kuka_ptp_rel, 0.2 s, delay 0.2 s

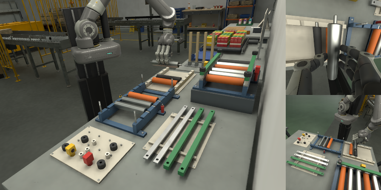R joints -93 35 -31 109 -8 56 105, 289 423 168, 13 -21 -97, 49 -83 25, 33, tips 0 -29 175, 30 27 178, 0 27 178, -30 27 178. Torso joints 874. Base. Camera 1299 -231 538, -81 38 -45, 46 89 -8

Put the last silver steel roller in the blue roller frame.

PTP_REL {A1 2.95, A2 -2.02, A3 -1.32, A4 4.15, A5 -0.30, A6 -3.84, A7 -2.40}
GRIP(18.1)
